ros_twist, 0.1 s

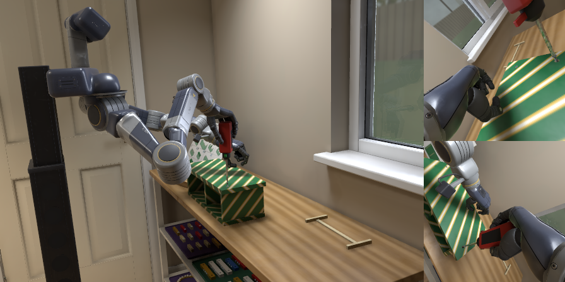R 462 -211 1078, 17 -8 -98, 85 51 10, 36, tips 2 20 123, 22 67 125, 6 75 126, -11 79 122, -27 68 109. L 572 -116 934, 24 -19 -95, -61 73 -30, 8, tips 18 -30 107, 18 -64 108, 6 -43 74, -10 -40 66, -22 -39 59. Base. Camera -62 -1394 1330, 37 91 -20, 92 -39 -6

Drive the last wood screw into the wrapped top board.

right_twist: {linear: {x: 0.000, y: 0.000, z: 0.000}, angular: {x: 0.00, y: 0.00, z: 0.00}}
right_gripper: {position: 0.021}
right_thumb: {thumb_x: -0.007, thumb_y: 0.020, thumb_z: -0.010}
right_index: {index_x: -0.001, index_y: -0.018, index_z: -0.004}
right_middle: {middle_x: 0.000, middle_y: 0.000, middle_z: 0.000}
right_ring: {ring_x: 0.000, ring_y: 0.000, ring_z: 0.000}
right_little: {little_x: 0.000, little_y: 0.000, little_z: 0.000}
left_twist: {linear: {x: 0.000, y: 0.000, z: 0.000}, angular: {x: 0.00, y: 0.00, z: 0.00}}
left_gripper: {position: 0.008}
left_thumb: {thumb_x: 0.000, thumb_y: 0.000, thumb_z: 0.000}
left_index: {index_x: 0.000, index_y: 0.000, index_z: 0.000}
left_middle: {middle_x: 0.000, middle_y: 0.000, middle_z: 0.000}
left_ring: {ring_x: 0.000, ring_y: 0.000, ring_z: 0.000}
left_little: {little_x: 0.000, little_y: 0.000, little_z: 0.000}
cmd_vel: {linear: {x: 0.000, y: 0.000}, angular: {z: 0.00}}
